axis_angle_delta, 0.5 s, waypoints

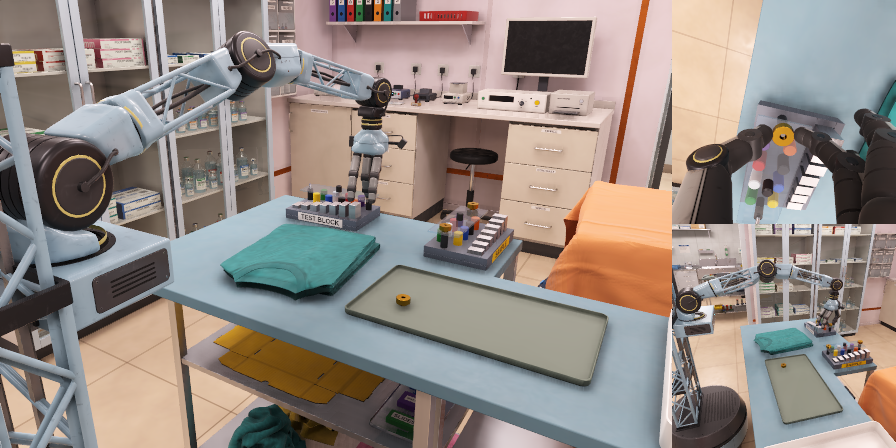R 977 -79 100, -3 -2 -100, -98 -21 3, 26, tips 0 -26 175, 30 95 176, 0 23 178, -30 94 176. Base. Camera -392 -756 537, 81 47 -34, 50 -86 0

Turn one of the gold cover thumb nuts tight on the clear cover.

position: 0.0 0.2 0.0; rotation: 0.20 0.02 0.98 0.3; gripper: 4.0; thumb: 0.0 -0.6 0.1; index: 0.0 2.0 -1.2; middle: 0.0 0.7 0.0; ring: 0.0 2.1 -1.2
base: 0.0 0.0 0.0
